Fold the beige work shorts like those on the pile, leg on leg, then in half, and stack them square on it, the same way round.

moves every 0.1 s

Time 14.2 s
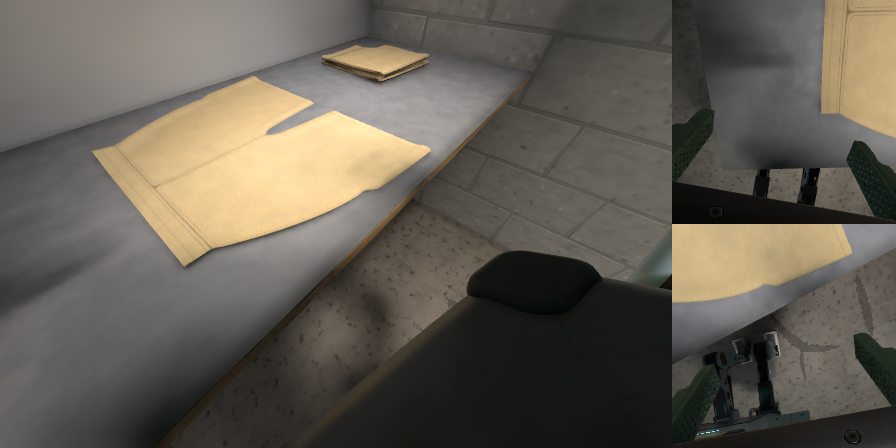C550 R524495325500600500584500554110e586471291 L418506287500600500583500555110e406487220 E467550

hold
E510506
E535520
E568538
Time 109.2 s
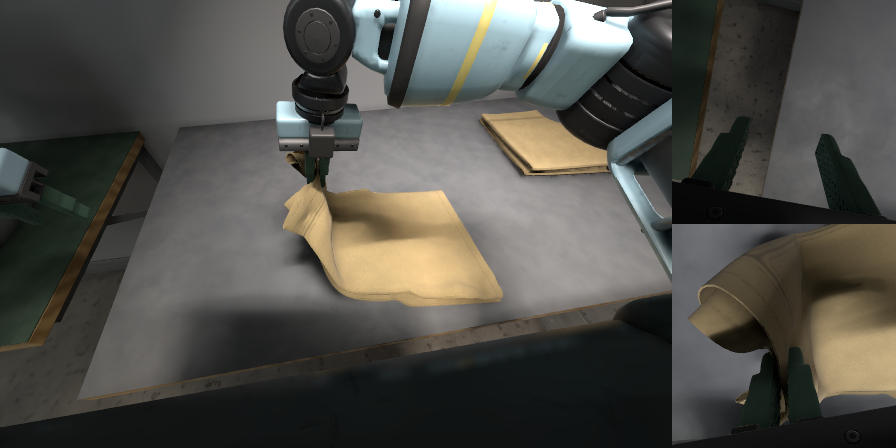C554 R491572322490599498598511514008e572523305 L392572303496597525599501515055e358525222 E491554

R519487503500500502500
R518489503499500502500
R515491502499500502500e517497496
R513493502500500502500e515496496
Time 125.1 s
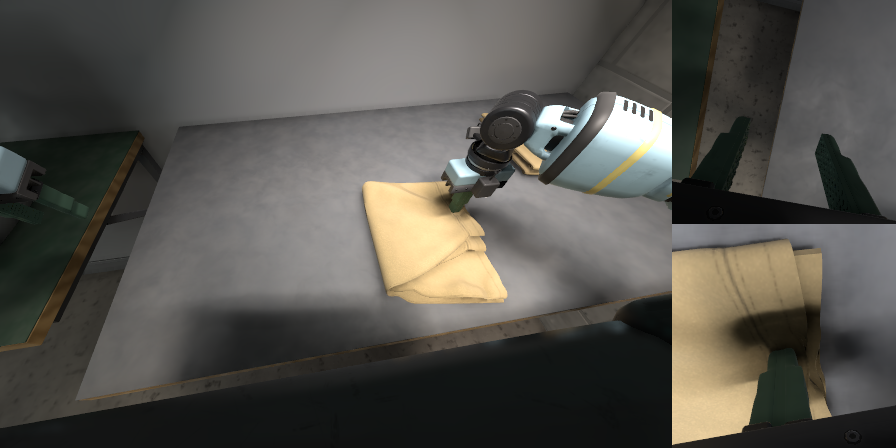C554 R567606334500600500599500515000e623548280 L392572303495597525599501515055e358525221 E491554

hold
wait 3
R501496499
R501491499
R500488500500501500500
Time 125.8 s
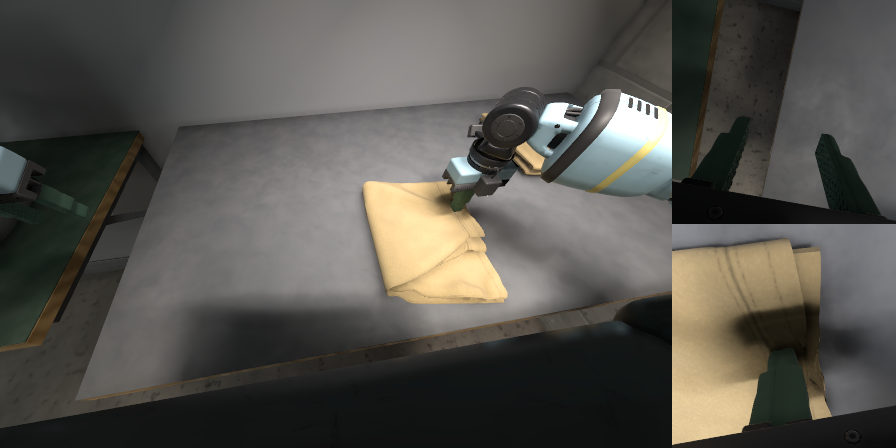C554 R567604334500600500599500515000e623548280 L392572303495597525599501515055e358525221 E491554

R501487500
R505491501
R510496501
R509502501
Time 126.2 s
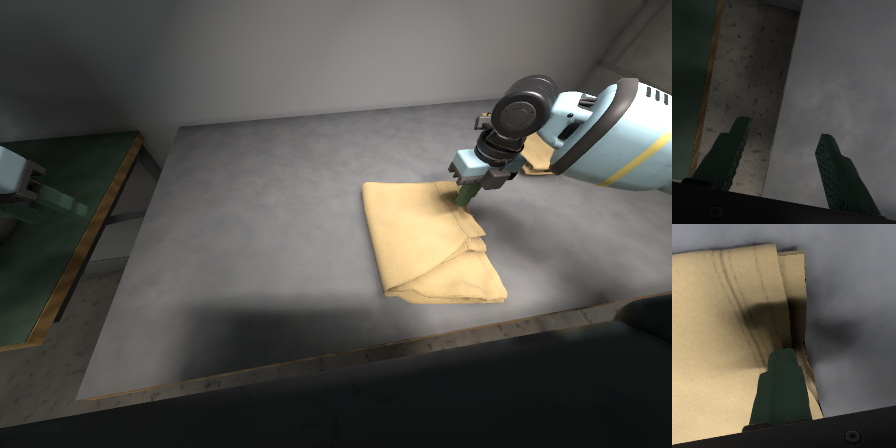C554 R569600334500600500599500515000e624546279 L392572303495597525599501515055e358525221 E491554

R506507501
R504509501
R503509501
R503509501
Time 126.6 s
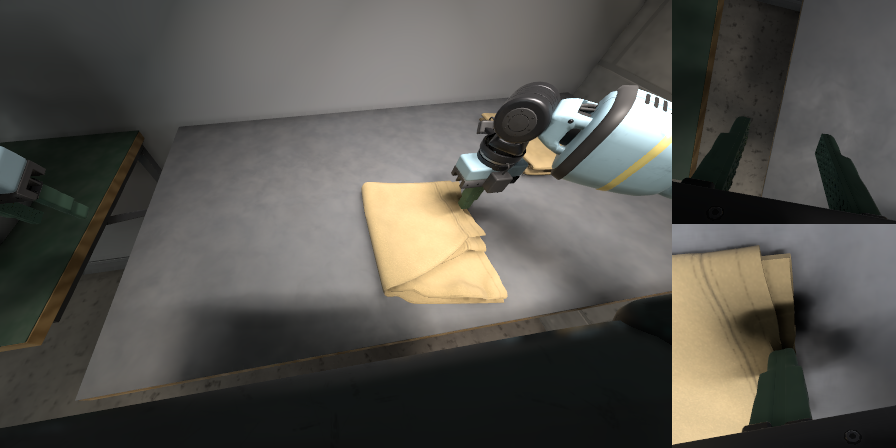C554 R571603334500600500599500515000e625547278 L392572303495597525599501515055e358525221 E491554

R504509500
R503506500
hold
hold
hold
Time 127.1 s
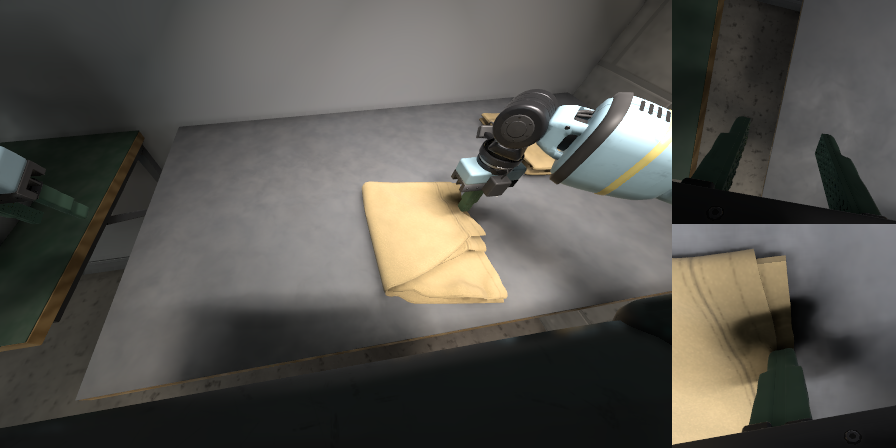C554 R572605334500600500599500514000e625548278 L392572303495597525599501515055e358525222 E491554

hold
R500502500
R500503500
R500504500
R500504500
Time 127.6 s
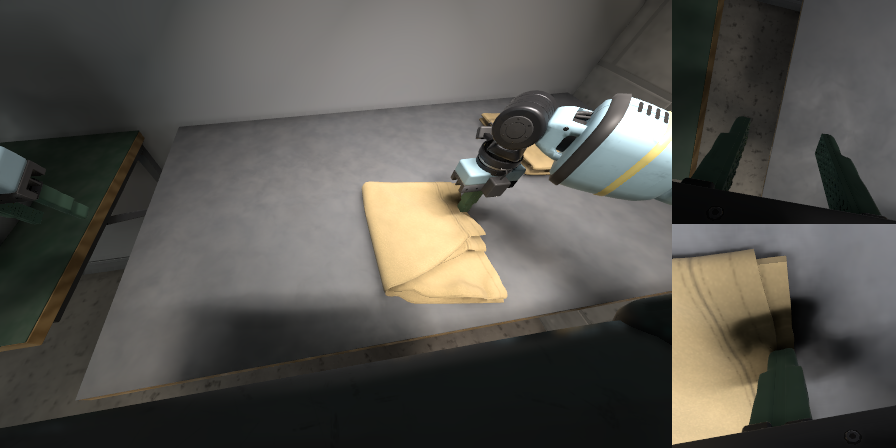C554 R572606335500600500599500514000e625548278 L392572303495597525599501515055e358525222 E491554

R500505500
hold
R501506500
R501507499
R500500500500500500500
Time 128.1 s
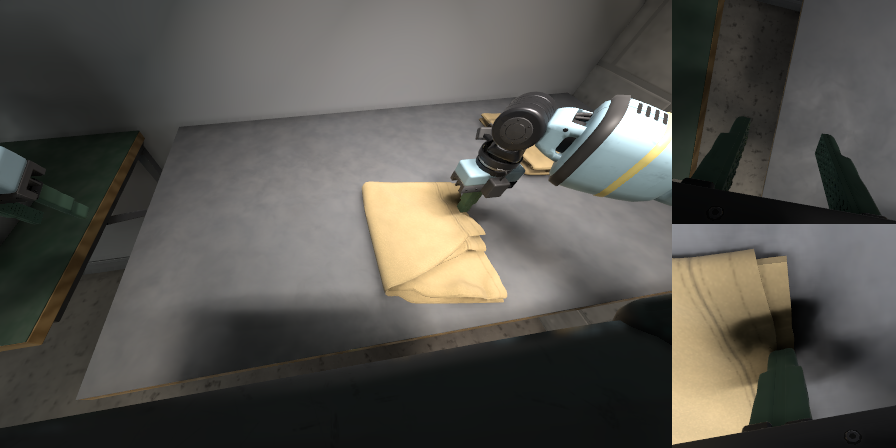C554 R572606335499600501599500514000e625549278 L392572303496597526599501515055e358525222 E491554

hold
hold
hold
hold
hold
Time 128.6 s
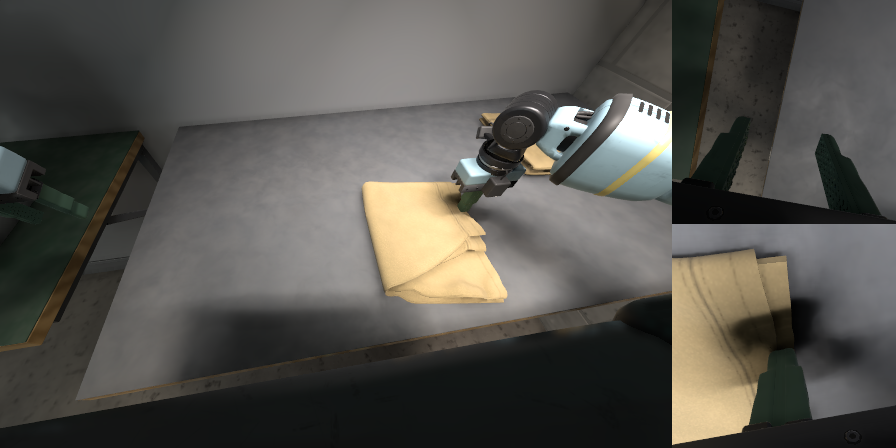C554 R572606335499600501599500514000e625548278 L392572303495597525599501515055e358525222 E491554

R500495500499500499510 L504501503499503500500
R499488499499500499508 L507501505499507501500
R498485500 L509501506498510502500
R497485500 L510501506498511502500
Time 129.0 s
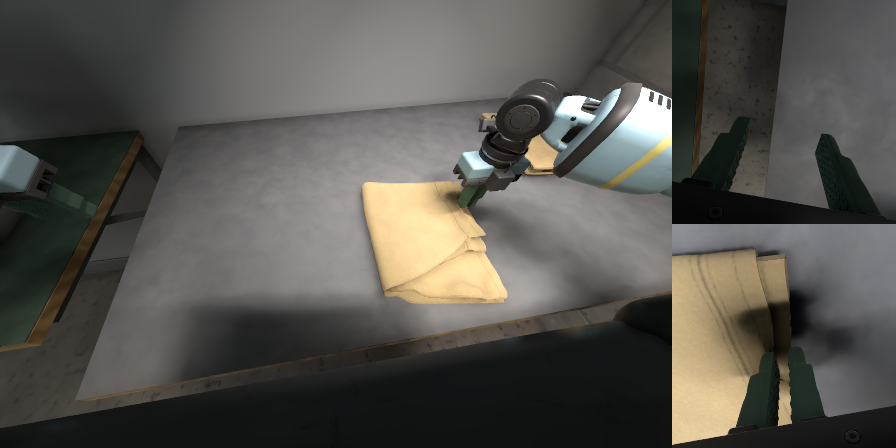C554 R572601334500600500599500514010e625547278 L395572305496597524600503504055e359524224 E491554

R492488497 L512502508498512501500
R486493494500500500506 L513502509498513501500
R481495491500499499500 L513502509498514502500
R478494490500500499508 L514502509497515502497
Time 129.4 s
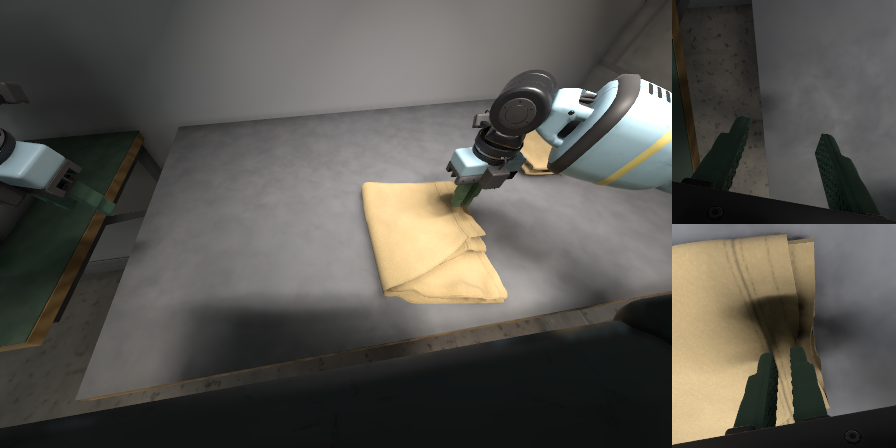C554 R565597331501600500599499515016e623547280 L400573309499598521599505484055e361523231 E491554

R475493489500500499500 L515502510497516502500
R473492488500500499504 L516502511497517502500e509492518
R471492487500500499500 L517503511497517502500
R469491486500500499506e483496515 L517502511497517503500
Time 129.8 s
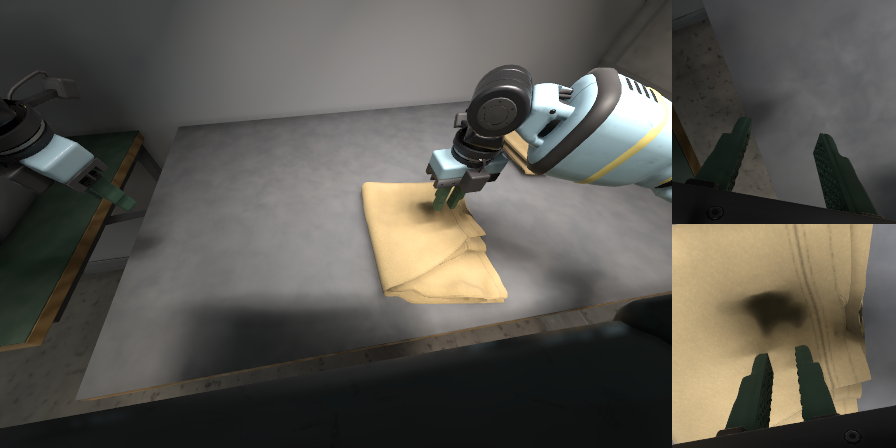C554 R553594326503600500599497515026e618547285 L407574313500599516591507460052e365520239 E491554

R468491485500500498500e481495516 L517503511497517503500
R467491485500500498505e480497516 L517503511497518502500
R467491484e478497516 L516502510497517502497
R467491485499500499505 L516502510497517502500
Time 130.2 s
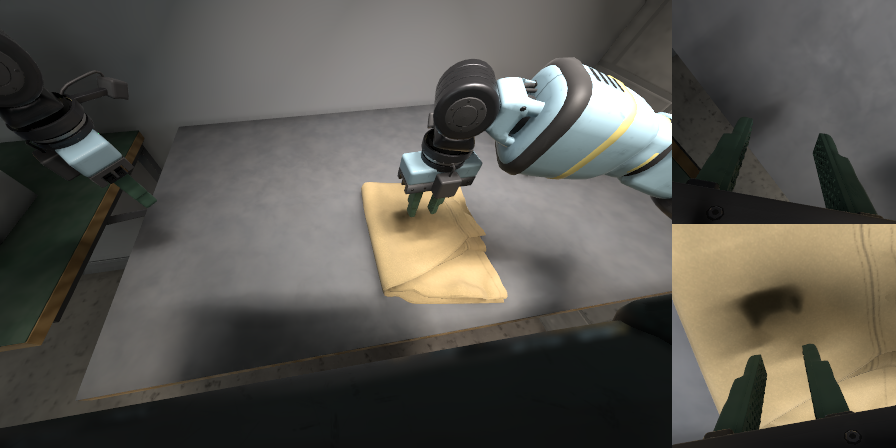C554 R539590319505600500599495515036e610545292 L415575318500599511577507437049e370519247 E491554

R468491485499499498500 L516502510498516502500
R468491486500499498504 L515502510498515502500
R470492486e476486513 L514502509498514502500
R472492487500500499503e476483512 L513502509497514502500
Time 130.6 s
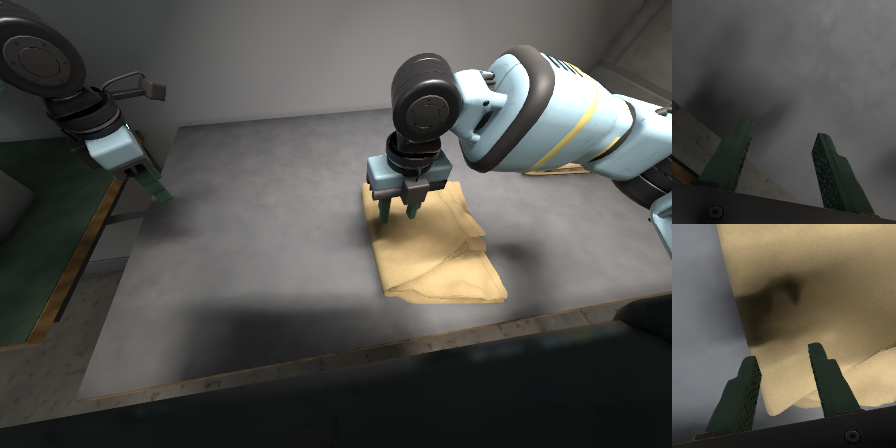C554 R526586313508600500599492515043e598542298 L421576322499600508561507421049e376518255 E491554

R475492489e477490510 L512502508498513502500
R477494489500500499503e479495508 L511502507498511501500
R480494491e483489506 L509501506498509501500
R484496492e484486505 L508501505499508501500
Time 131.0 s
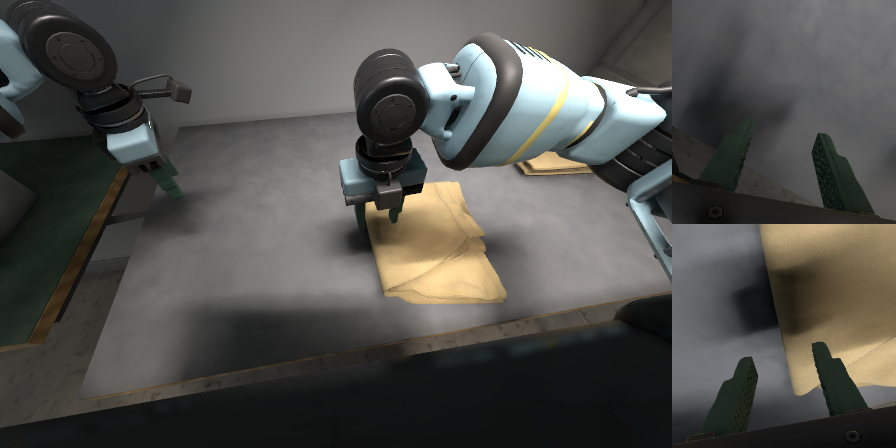C554 R516584309509600501598491515046e589538302 L425577325498600505547505412049e380518260 E491554

R491498496e490491503 L505501503500505501500
R497499499e496497501
Re499499500 L500499500500500500500
hold
hold
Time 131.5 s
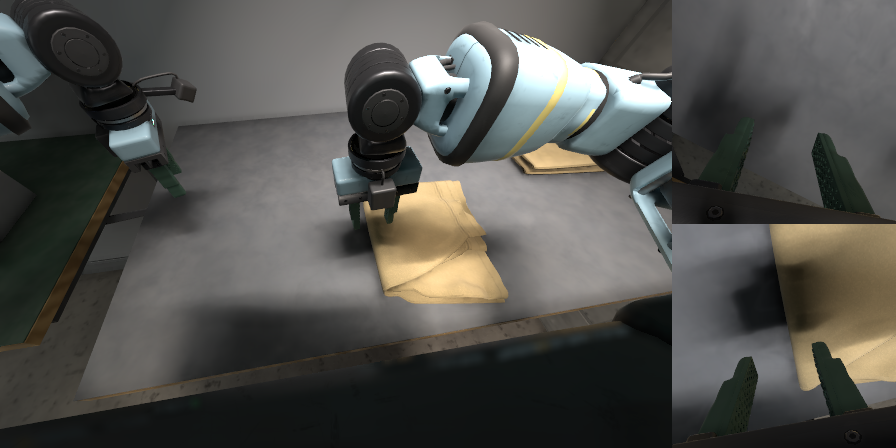C554 R515583308509600501598491515046e587534303 L426576325498600505545505411049e381518261 E491554

R500500500 B499496499
B499490497
B498483495
B497477493
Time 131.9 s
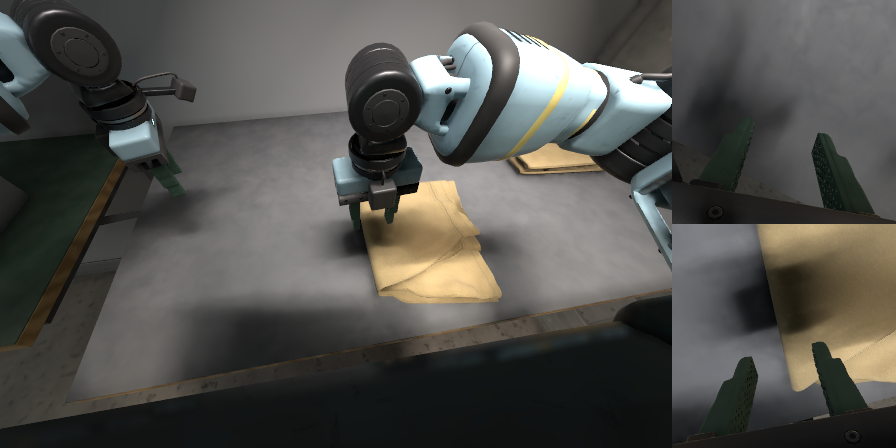C554 R515582308509600501598491515046e587534303 L426576326498600505545505411049e382518261 E491554

B496472491
B495469490
B495467490
B495466490
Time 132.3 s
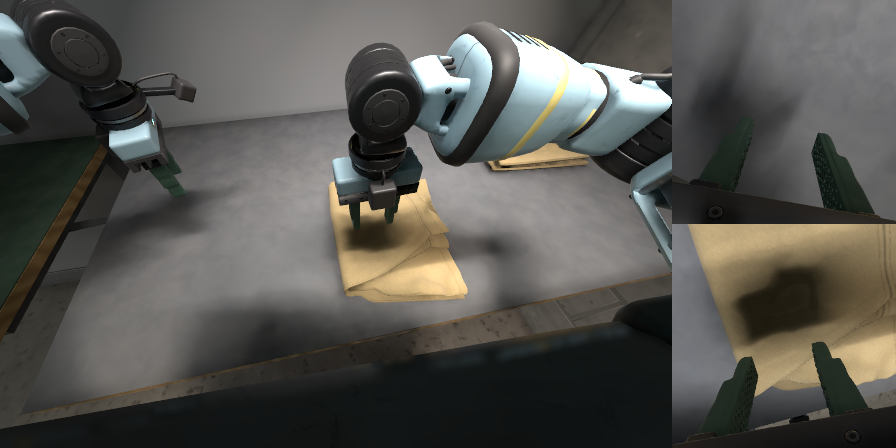C554 R515583308509600501598491515046e587534303 L426576325498600505545505411049e381518261 E491554

B495467490
B495470490
B496474492
L499500500 B497479494
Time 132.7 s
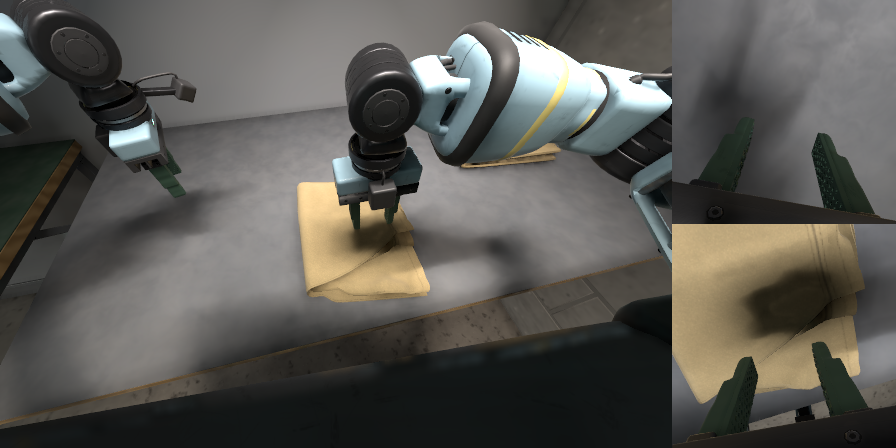C554 R515583308509600501598491515046e586534303 L426576325497600505545505411049e381518261 E491554

B498485495
B499492497
hold
hold
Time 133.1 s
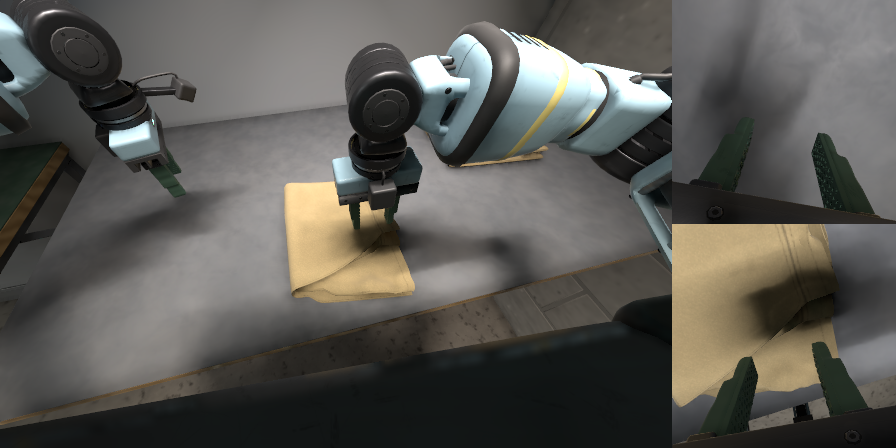C554 R515583308509600501598491515046e586534303 L426576325497600505545505411049e381518261 E491554

hold
hold
hold
R497501499 L503501501500503500500
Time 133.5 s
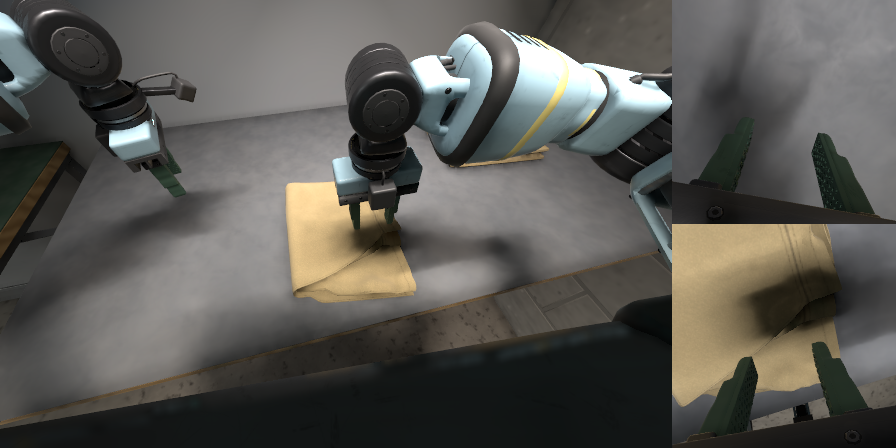C554 R515583308509600501598491515046e587534303 L426576326498600505545505411049e381518261 E491554

R493502498 L506503502500507500500
R491504497 L508504503501509500500
R490504496500500499500 L509504503501510500500
R489504495 L510504503501511499500
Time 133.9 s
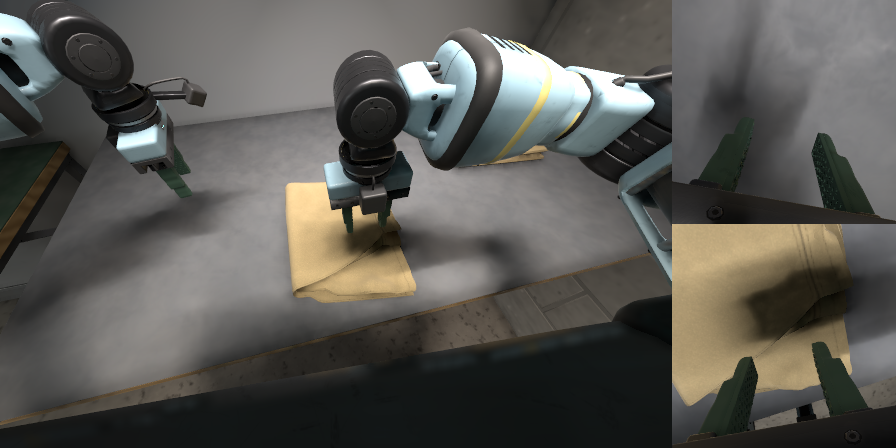C554 R511584307510600501598490515046e583535304 L429577327498600506533506406049e383519263 E491554

R488505496 L511504503501512499500
R487505496500499499500 L512505503501513500500
R486505495 L513505503501514500500
R485505495 L513505504501515499500
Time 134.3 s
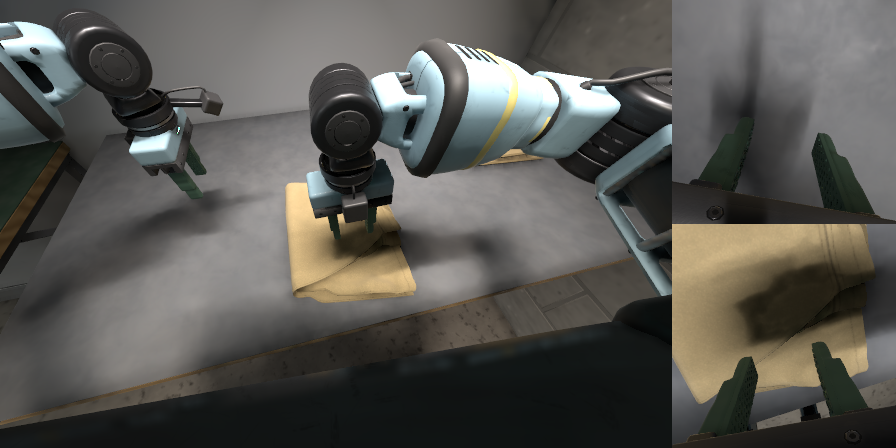C554 R506586305511599501598489516046e577536305 L435579328500600507514507401049e385521265 E491554

R485506495501500499500 L513505504501515499500e507500506
R484506494 L514506504500516500500
R484506494 L515506504501517500500
R484506494500499500500 L516506505501517499500
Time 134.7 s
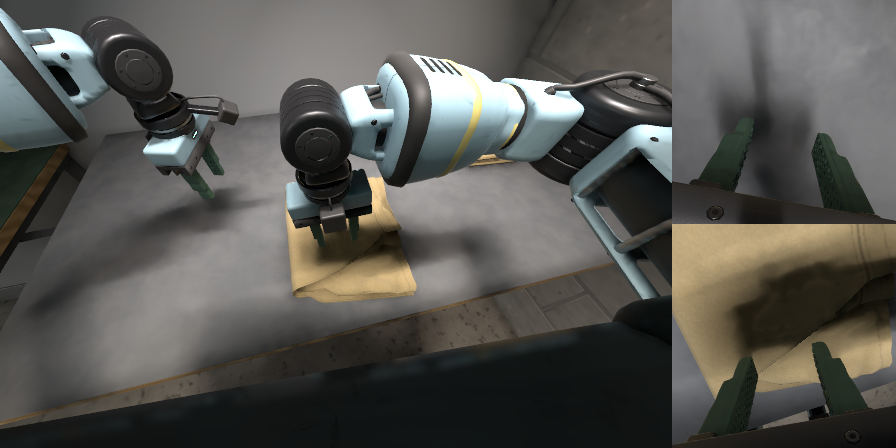C554 R499588302512599502598488516046e569537306 L441581330503600508490508401049e388521268 E491554

R484506494500499499503 L516507505501517499500
R484506495 L516507505501518499500
R484506495e484499500 L517507504501519499500
R485506495500500499500 L517506505501518499500
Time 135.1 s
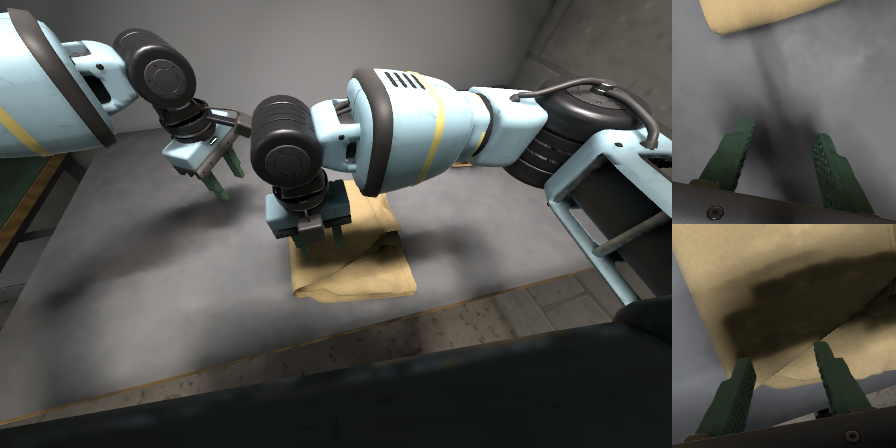C554 R492591300513599502598487517049e562538306 L448584332506600508464509407049e392524271 E491554

R486505495 L516506505502518499500
R487505495501499499500 L516508505502518500500
R488505495 L516507505501518500500e512503508
R489505496 L517506505501518499500e511504507
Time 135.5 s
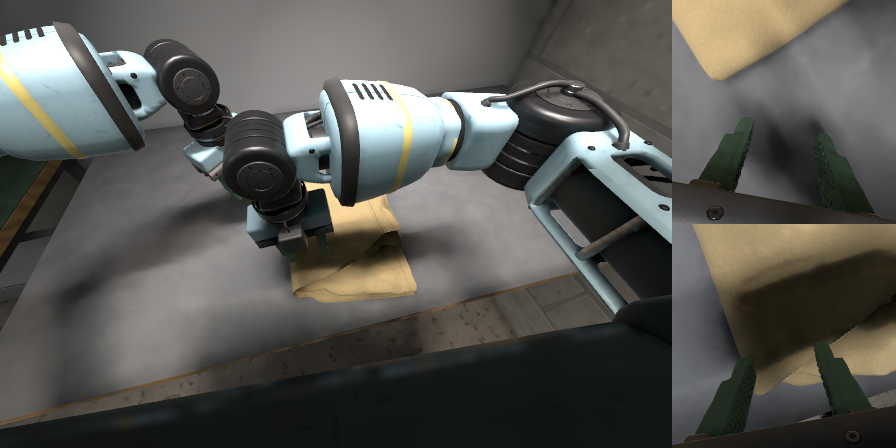C554 R486593298515599503597485518049e555539306 L455587334509599508440511420049e396527275 E491554

R490504497 L516506504501518499500e512505508
R491503497500500499500 L515507504501517499500e511506507
R492502497 L516506505501517499500e511505506
R495502498 L515506504501516500500
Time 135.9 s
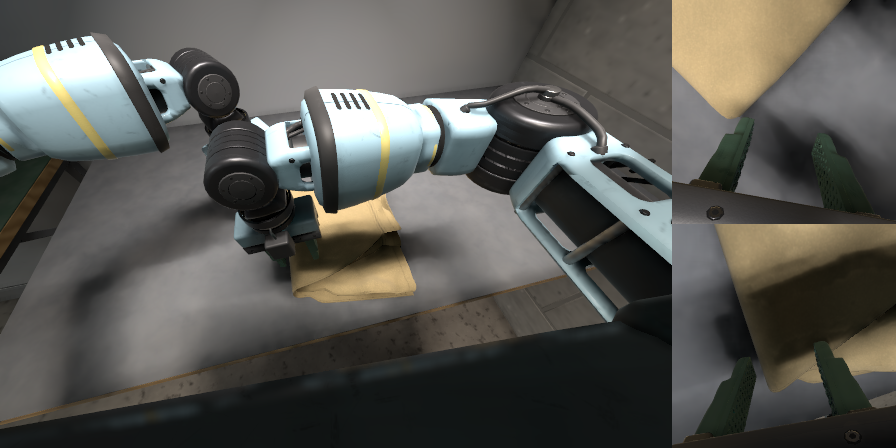C554 R482595297516599503597484518049e550539305 L462590336512599506422513439049e401529278 E491554

L514506504501516500500
L513505504501515499500
L513506503501514499500
L512505503501513500500
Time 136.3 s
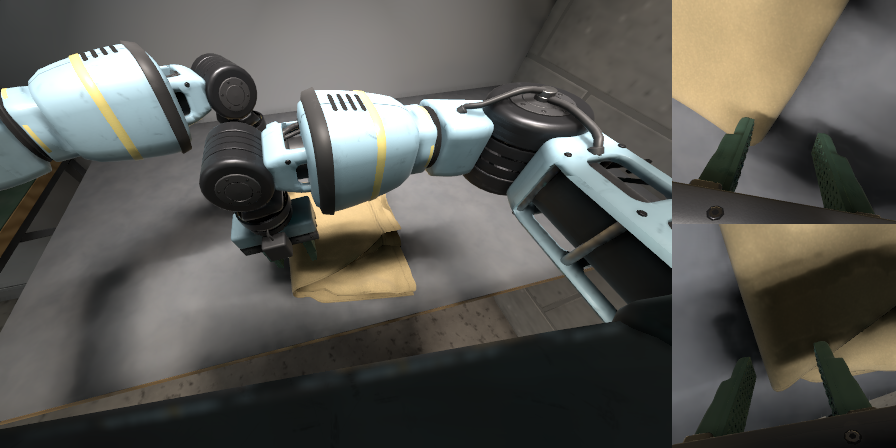C554 R482595296516599503597484518049e550539305 L468592337514599504410514459049e406532280 E491554

L511504504501512500500
L510504504501511499500
L509504503501510499500
L508504502501509500500
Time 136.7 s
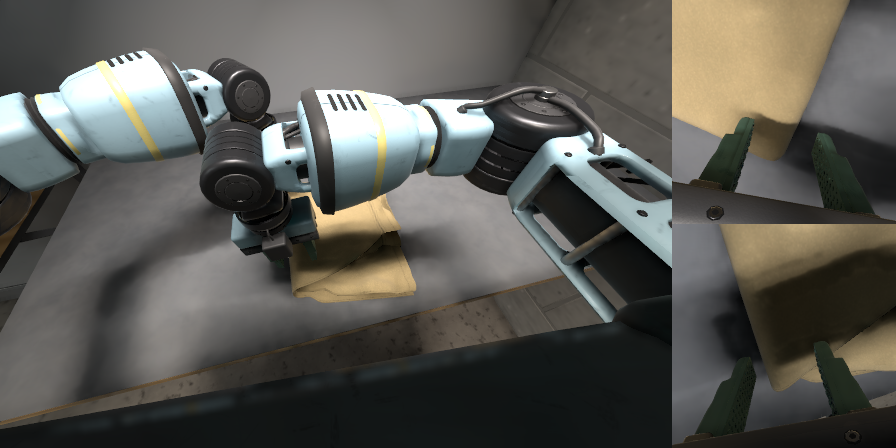C554 R482595296516599503597484518049e550539305 L472594339515599503404516475049e410534282 E491554

L507503502501508500500
L505501501500505500500
hold
L500500500
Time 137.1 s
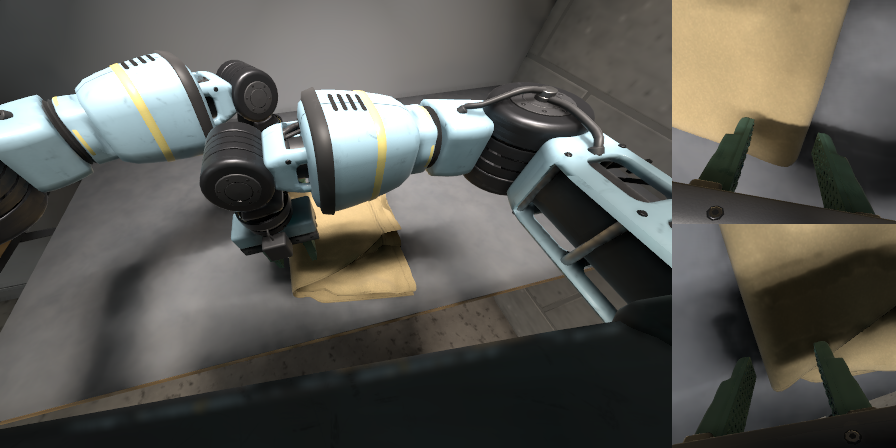C554 R482595296516599503597484518049e550539305 L474595339515599502403515482049e412535283 E491554

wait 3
R500501500 L500501500
R500504500 L499503500
R500506500 L499505500e499499499
R499506500 L499506500
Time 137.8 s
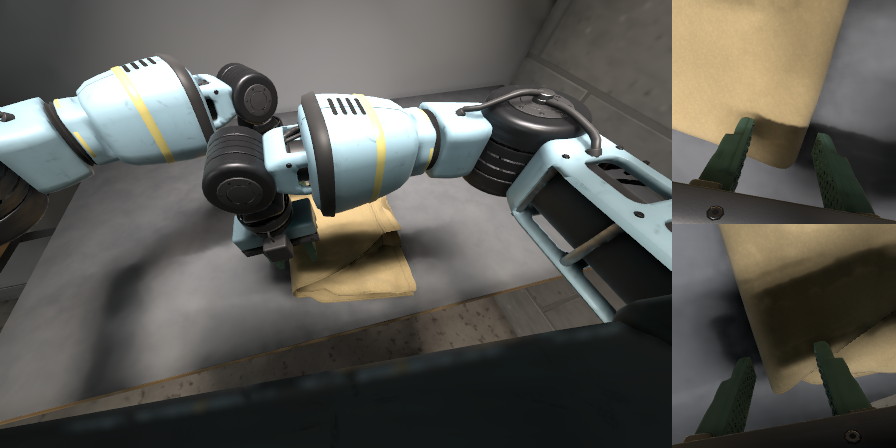C554 R482596296516599503597484518049e550540305 L474596340515599502403516482049e412535283 E491554

R499506500 L500505500
R499506499 L499506500
R499505500 L499505500
R499506500 L499505500501500500500
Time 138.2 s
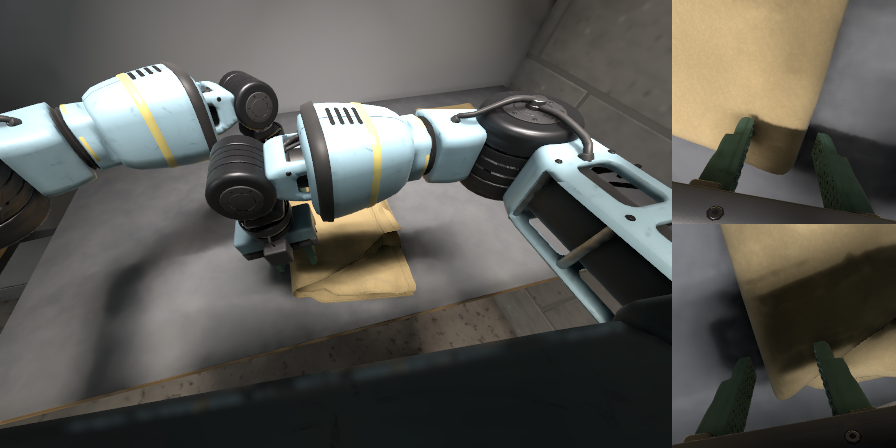C554 R481599296516599503597484518049e549542305 L473599340515599502403515482049e412537283 E491554

R500506500 L499505500
R500506500 L499505500
R500505500 L499505499
R499504500 L500504500
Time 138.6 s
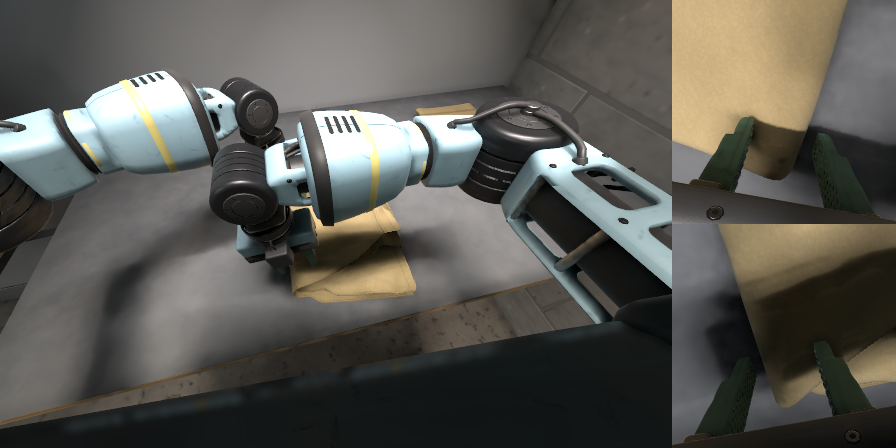C554 R481601296516599503597484518049e549543305 L473601339515599503403516482049e412538283 E491554

R499503500 L500504500
R500503500 L500503500
R500503500 L500503500
R500503500 L500503500
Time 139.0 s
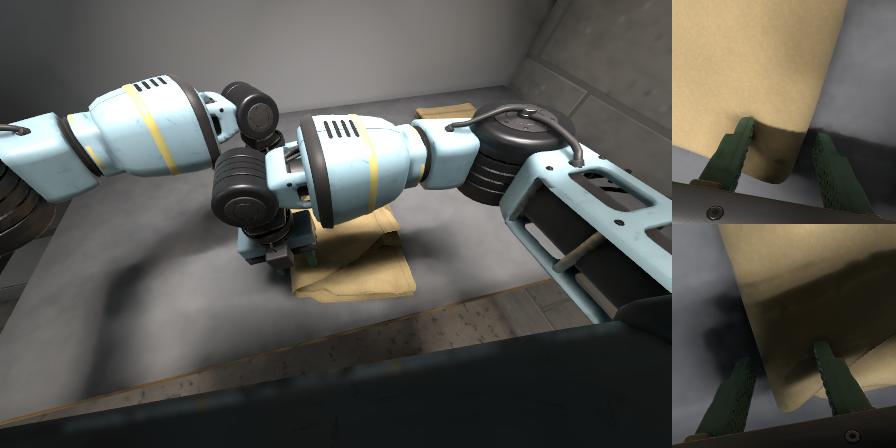C554 R481603297516599503597484518049e549544305 L473602340515599503403516482049e412538283 E491554

R500503499 L500503500
R500503499 L500503500
R500503500 L500503500
R500503501 L500503500
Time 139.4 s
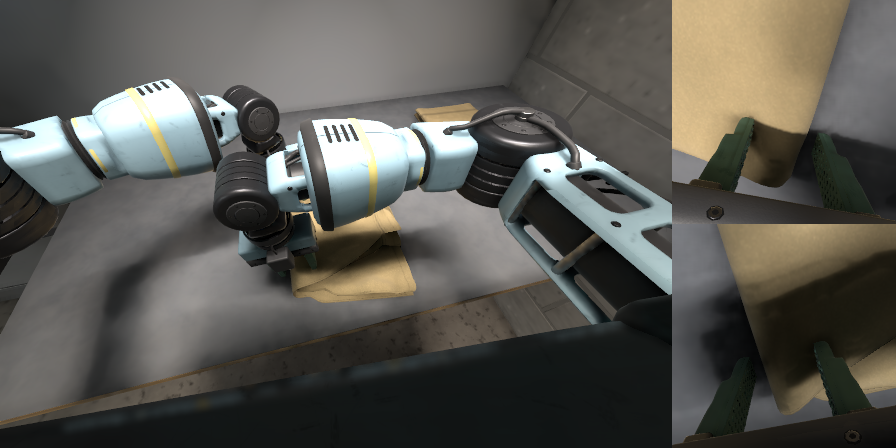C554 R481604296516599503597484518049e549545305 L473604339515599503403516482049e412539283 E491554

R500503500 L500503500
R500503500 L500503500
R500503500 L500503500
R500503500 L500503500
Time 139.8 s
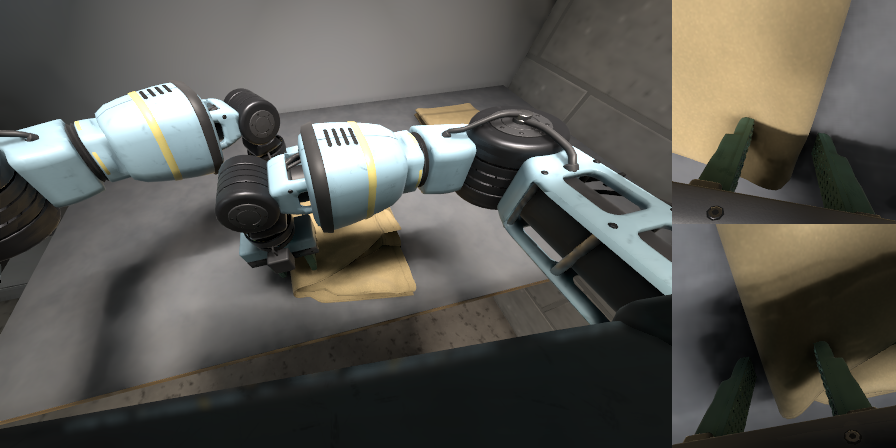C554 R481605296516599503597484518049e549545305 L473605340515599503403516482049e412540283 E491554

R500503500 L500503500
R500503500 L500503500
R500503500 L500504500
R500503500 L500504500
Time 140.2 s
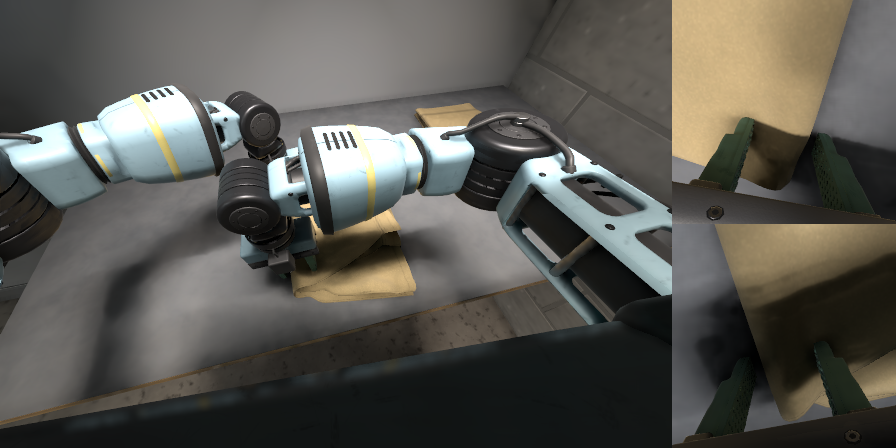C554 R481607296516599503597484518049e549546304 L473606340515599503403516482049e412541283 E491554

R500504500 L500504500
R500500500 L500500500
hold
hold
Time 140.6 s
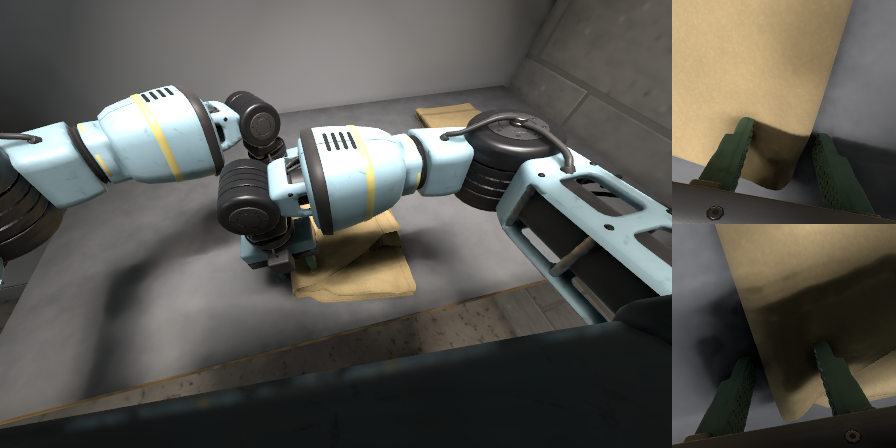C554 R481607296516599503597484518049e549546304 L473606340515599503403516482049e412541283 E491554

hold
R500500500
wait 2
R500502500 L500502500
L500503500
R501502500
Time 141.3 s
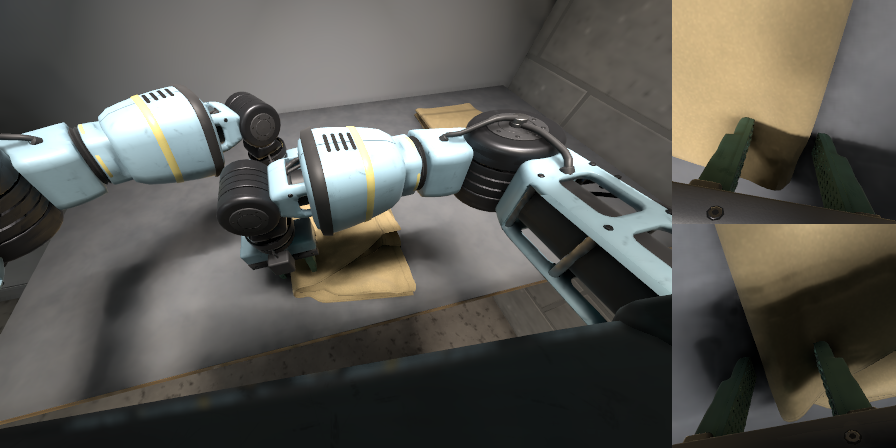C554 R481607296516599503597484518049e549546305 L473606340515599503403516482049e412541283 E491554

R501502500
L500503500
R500503501
hold
R501503501500500500495 L500504500500500500495
L501504500
R502503501500500501495 L502503500499500500492
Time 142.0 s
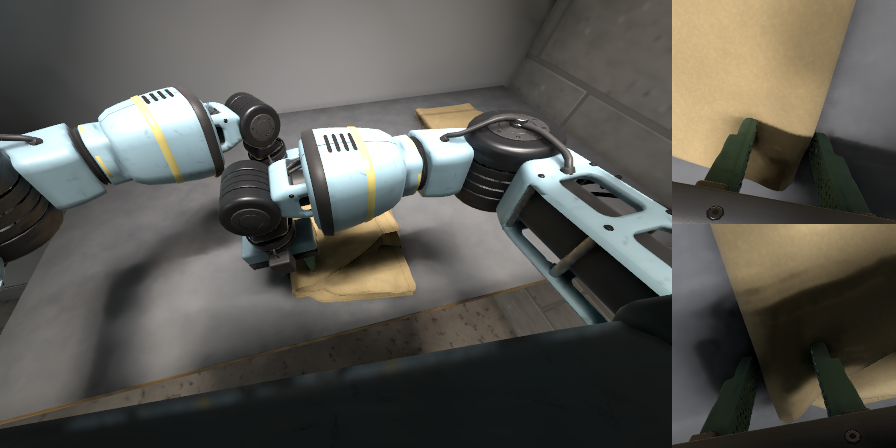C554 R481607297516599503597484518044e549547305 L473606340516599504403516482044e412541283 E491554

R503503501 L503503501
R503502501499500500495 L503503501500500500495
R503503501 L503503500
R502503501500500500494 L502504500500500500495
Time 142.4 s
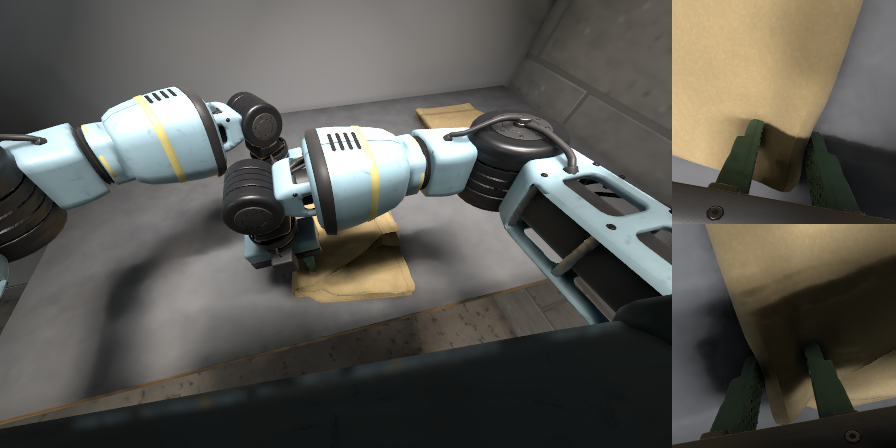C554 R482607297515599503597484518035e550547305 L474606340516599504403516482035e412541283 E491554

R503503501 L503503500
R503503501500500500495 L503503501499500501494
R504503501 L503503501
R504504501499500500493 L503504501500500500493
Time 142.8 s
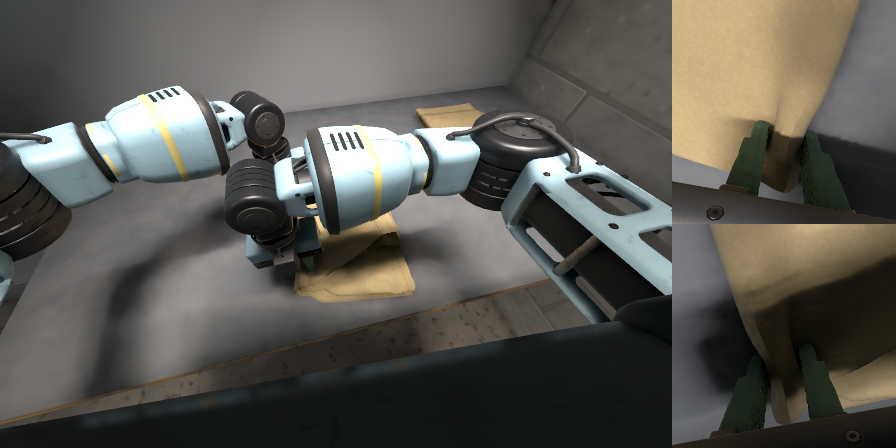C554 R483607297515599504597484518026e551546305 L475606340516599503403516482026e414541284 E491554

R504503501 L503503501500500500500
R504503501500500500494 L503504501500500501494
R504503501 L503504501
R504503501499500500494 L503504501500500500493
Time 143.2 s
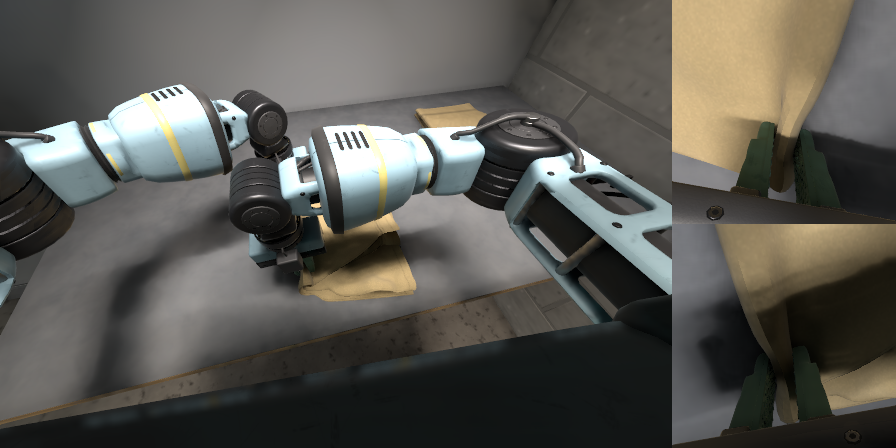C554 R484607297515599504597485518016e552546305 L476605340515599504403516482017e414541284 E491554

R504503501 L503503501
R504504501500501500493 L503505501499500500494
R504504501 L503504501
R504505501499500499495 L502506501500500501495
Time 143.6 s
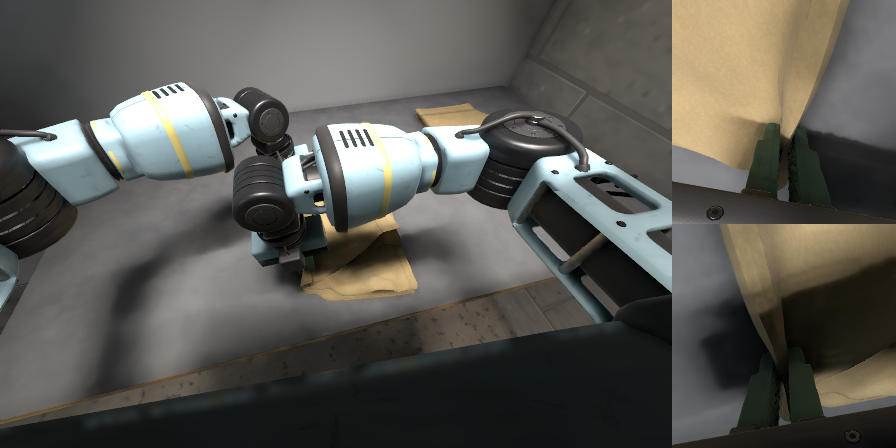C554 R485606298514599504597485517009e553546306 L477604341516599503403516482009e415541284 E491554

R504504501499500499495 L502505501
L502505501
R503504501 L501504501
hold
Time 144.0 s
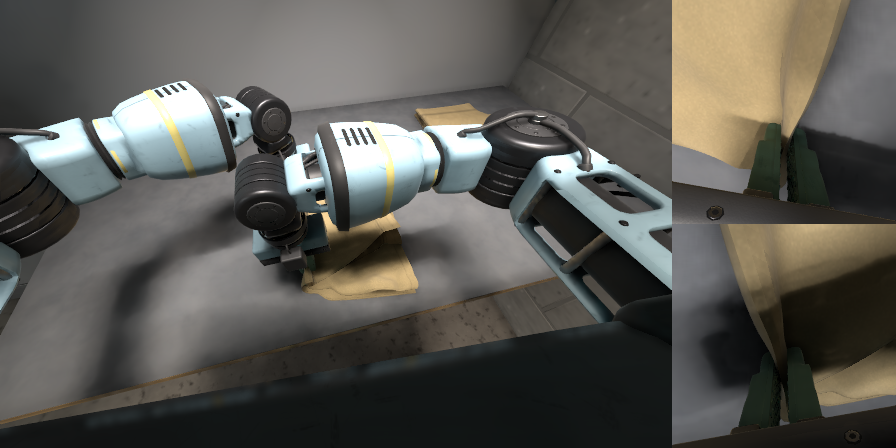C554 R485605298515599503597485517008e554546306 L478604341515599503403516482007e416541284 E491554

R502504500
R501503500 L500503500
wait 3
L501504501
hold
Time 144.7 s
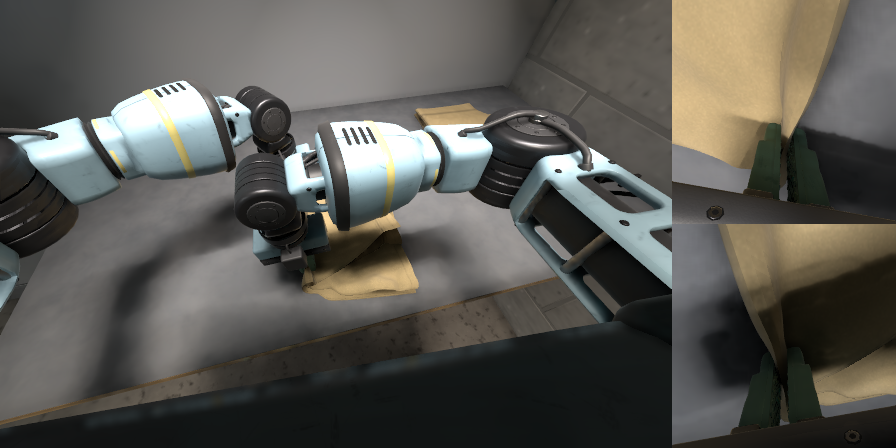C554 R485605297515599503597485517008e554546305 L478604341515599503403516482007e416540284 E491554

hold
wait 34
R503498500 L501499501
R504493501 L503493501
R504487501 L504488501
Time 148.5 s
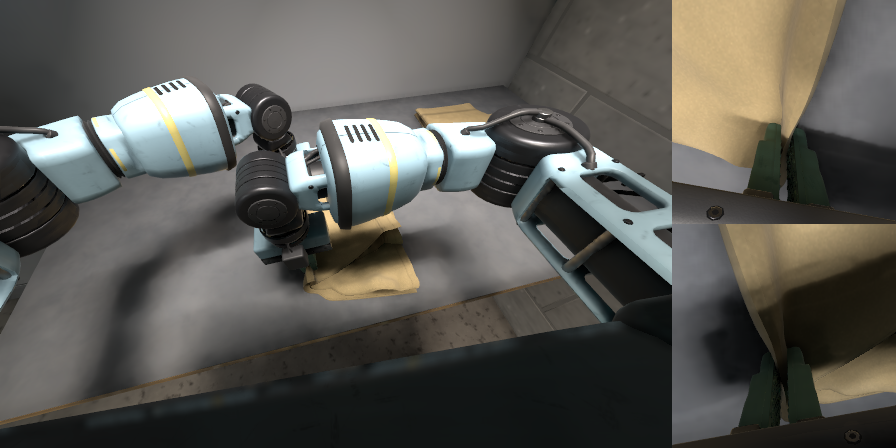C554 R486604297515599503597485517008e555545305 L478603340515599503403516482007e416540284 E491554

R504482501 L505483501
R505479501 L505480501
R505478501 L505479502
R505477501 L505479502
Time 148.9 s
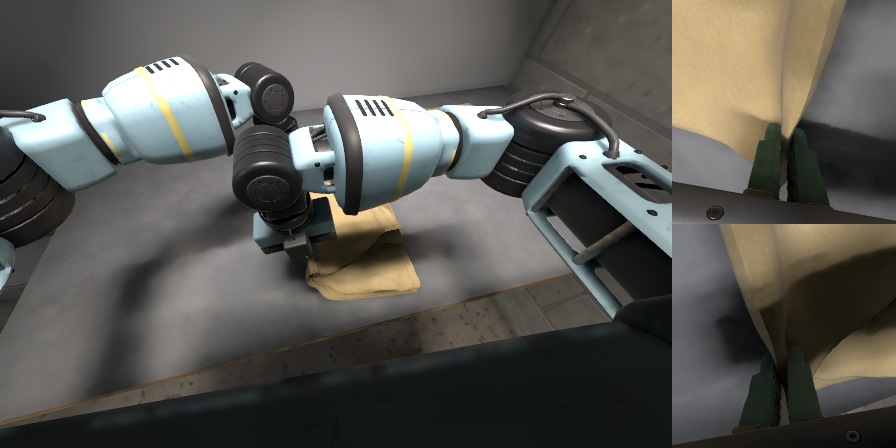C554 R488595298515599503597485517008e557541306 L480595341515599503403515482007e418536284 E491554

R505478501 L505479501
R505479501e504485500 L505480501e504487500
R504481501e505480500 L504482501
R503484501e503478499 L503484501
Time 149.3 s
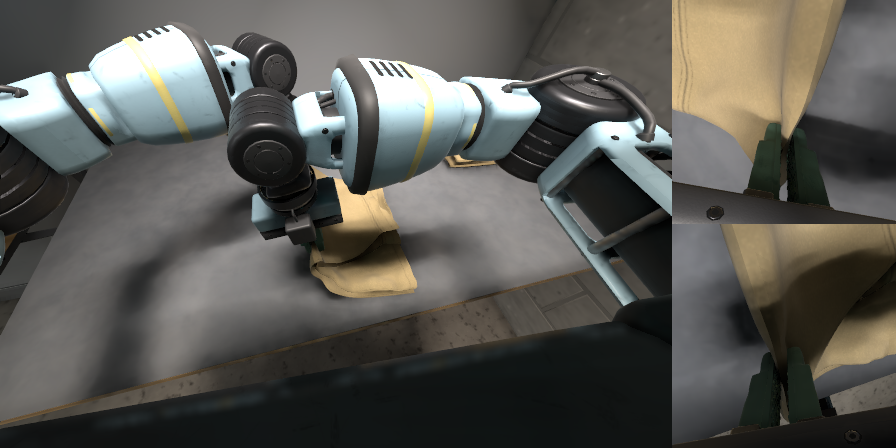C554 R490586298515599503597485517008e559534306 L482586341515599503403515482007e420531285 E491554

R503488500e502483499 L503488501
R501492500 L502492501
hold
hold
